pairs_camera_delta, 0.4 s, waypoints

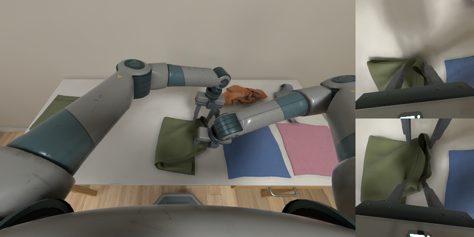R 119 123 679, -15 38 91, 98 16 10, 60. L 125 8 760, -18 68 72, 98 15 10, 60. Base. Head 0 55. Camera 1490, 0 -57 -82

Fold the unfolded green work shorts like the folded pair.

R: position x=-2 y=+0 z=+0 | L: position x=-1 y=+0 z=+0 | base forward=+0 left=+0 turn_left=+0.0
